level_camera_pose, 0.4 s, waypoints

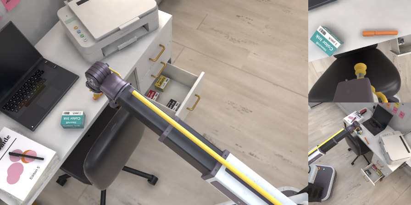R -280 1001 612, -26 95 18, 56 -1 83, 40. Camera 1852, -5 87 49, 100 6 0
R430750403474595518556499583040

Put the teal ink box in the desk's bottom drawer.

R409755391484598510532496595040
